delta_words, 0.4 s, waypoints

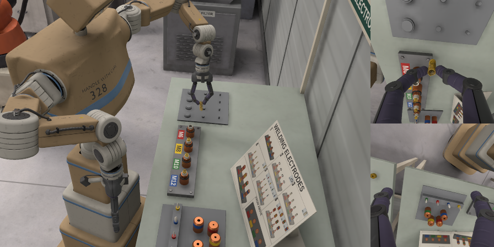R -167 970 725, 0 100 0, -12 0 99, 126, tips 0 -74 146, 0 74 147. L 112 1116 1417, 2 96 -26, 100 -1 6, 10, tips 0 13 146, 0 -14 147. Base. Camera 1245, 2 66 75, 100 -4 0

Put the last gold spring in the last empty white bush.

R right 0i500500500 L left 39 up 4 near 73 tipnear 6 close 10t500496499i500505498 B500500500
